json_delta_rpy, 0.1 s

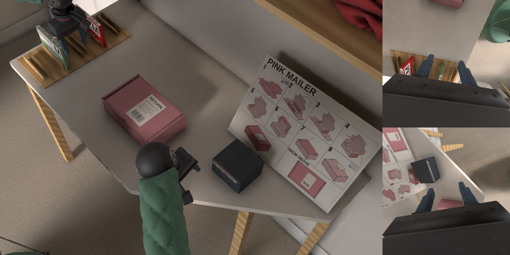R 664 -309 213, 42 2 -91, -91 -4 -42, 59. L 697 300 214, 0 0 -100, -100 -4 0, 60. Base. Camera 347 -704 1185, 36 43 -82, 76 -65 0

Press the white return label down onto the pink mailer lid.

{"done": true}
